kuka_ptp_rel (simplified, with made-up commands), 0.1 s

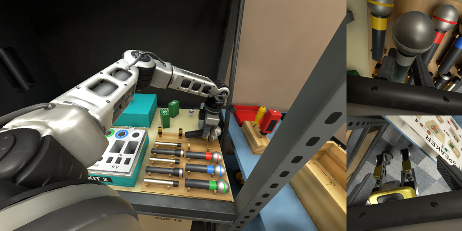R joints 117 48 -80 128 -57 101 -95, 281 -152 1166, 0 0 -100, 0 -100 0, 110. L joints 98 35 -118 73 -79 76 -18, 526 264 933, -6 10 -99, -80 -60 -1, 30. Torso joints 455. Base. Head 43 35. Camera 104 60 1345, 59 56 -58, 68 -73 0

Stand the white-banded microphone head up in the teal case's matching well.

L: PTP_REL {A1 1.59, A2 4.64, A3 0.94, A4 4.08, A5 -0.14, A6 -1.70, A7 -0.51}
L: GRIP(0.3)
